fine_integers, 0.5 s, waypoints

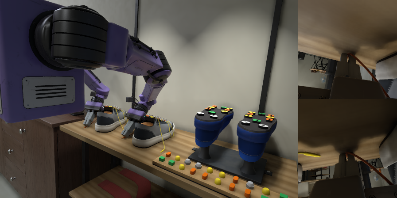R 428 -9 818, -71 0 -71, 0 -100 0, 4. L 386 233 818, -65 -28 -71, 40 -92 -1, 3. Base. Camera -131 -578 1124, 77 61 -17, 63 -78 5
42817,-867,81848,-28981,57,12027,354,38560,23271,81842,27144,5669,-11217,350,0,0,0

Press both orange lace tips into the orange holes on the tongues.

43583,-333,99255,-30572,-184,7066,0,39134,23990,99199,29188,6000,-6725,0,0,0,1
